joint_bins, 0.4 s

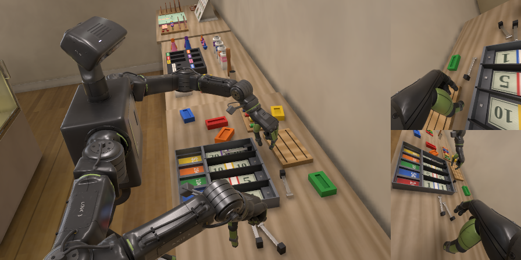R joints 82 97 -79 122 110 -59 -31, 353 -343 183, 0 0 -100, 63 78 0, 77, tips 15 1 124, 24 92 126, 6 93 125, -10 41 66, -22 39 59. L joints 68 39 -72 95 70 -58 7, 540 98 98, -1 -1 -100, -70 72 0, 16, tips 15 -25 124, 15 -68 125, 6 -43 74, -10 -40 66, -21 -39 59. Torso joints 454. Base. Camera 249 -911 847, 3 85 -53, 99 -12 -12

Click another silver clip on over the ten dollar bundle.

128 128 128 128 128 128 128 203 128 128 128 128 128 128 128 128 128 128 128 128 128 128 128 132 102 118 125 71 109 221 41 128 128 128 128 128 128 128 128 128 128 128 128 128 128 128 128 128 128 128
